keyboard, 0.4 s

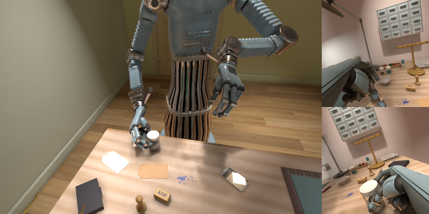R -63 545 515, 76 50 -41, -46 -4 -89, 38, tips 15 65 127, 27 119 128, 7 119 128, -10 64 58, -22 62 51. L 162 375 495, -45 87 -19, -9 17 98, 65, tips 17 -49 128, 26 -130 128, 7 -130 127, -9 -63 71, -21 -61 62. Camera 591, -3 60 80, 100 5 0

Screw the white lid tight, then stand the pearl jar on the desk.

R> a5 f12 w1 x15 L> d8 r3 w2 q3 j2
